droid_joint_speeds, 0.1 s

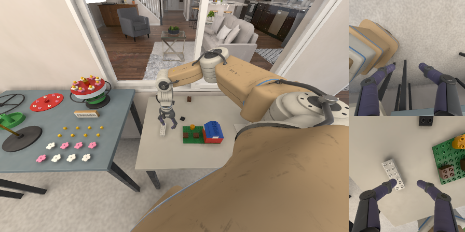R joints 87 35 -110 81 -67 0 -65, 425 -313 70, -1 0 -100, -93 -37 1, 44, tips 0 -30 146, 0 30 147. L joints 100 59 -114 131 -74 -8 23, 277 342 133, 0 0 -100, 73 68 0, 51, tips 0 34 146, 0 -33 146. Torso joints 490. Base. Head -42 48. Camera 81 -52 637, 49 -45 -75, -67 -74 0

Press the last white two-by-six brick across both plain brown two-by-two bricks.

[0.08, -0.37, -0.21, -0.55, 0.12, 0.35, -1.13, 0.65, 0.000, 0.000, 0.000, 0.000, 0.000, 0.000, 0.00, 0.00, 0.00, 0.00, 0.00, 0.00, 0.00, 0.59, 0.000, 0.000, 0.000, 0.000, 0.000, 0.000, 0.000, 0.000, 0.000, 0.00, 0.00, 0.00]
